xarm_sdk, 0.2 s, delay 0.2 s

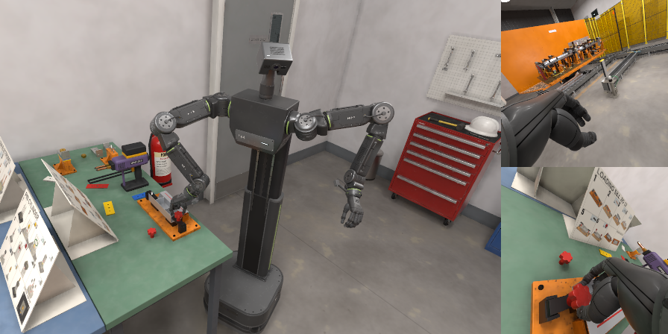R 401 -216 100, 1 -1 -100, 41 -91 1, 16, tips 2 19 103, 16 56 105, 6 37 53, -8 36 47, -18 35 43. L 190 482 223, 37 -16 -91, -76 -61 -20, 18, tips 12 -24 105, 17 -55 105, 3 -54 105, -10 -55 102, -23 -56 92. Base. Camera 1304 507 1009, -80 -35 -49, -44 89 10
right.set_servo_cartesian([401.2, -215.8, 100.3, 179.3, -0.4, 23.9])
right.set_gripper_position(163)
right.move_thumb(1.9, 18.8, 103.2)
right.move_index(16.0, 56.3, 105.4)
right.move_middle(5.6, 37.5, 53.2)
right.move_ring(-8.4, 35.9, 46.7)
right.move_little(-18.4, 34.9, 42.8)
left.set_servo_cartesian([189.7, 481.6, 222.7, -167.8, -20.6, -55.6])
left.set_gripper_position(189)
left.move_thumb(12.2, -24.0, 104.6)
left.move_index(17.5, -54.8, 105.2)
left.move_middle(3.0, -54.4, 105.1)
left.move_ring(-10.5, -55.0, 102.0)
left.move_little(-22.8, -56.2, 92.0)
base.move(0.0, 0.0, 0.0)

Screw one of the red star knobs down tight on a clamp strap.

right.set_servo_cartesian([398.0, -215.7, 99.9, 179.7, 0.2, 28.4])
right.set_gripper_position(289)
right.move_thumb(6.1, 7.4, 103.9)
right.move_index(13.8, 69.3, 105.7)
right.move_middle(5.6, 36.5, 57.2)
right.move_ring(-8.4, 34.9, 49.7)
right.move_little(-18.4, 34.9, 44.8)
left.set_servo_cartesian([189.1, 481.6, 222.8, -167.7, -20.7, -55.6])
left.set_gripper_position(194)
left.move_thumb(12.2, -24.1, 104.6)
left.move_index(17.4, -54.9, 105.8)
left.move_ring(-10.4, -55.3, 102.0)
left.move_little(-22.8, -56.3, 92.1)
base.move(0.1, 0.1, 0.0)
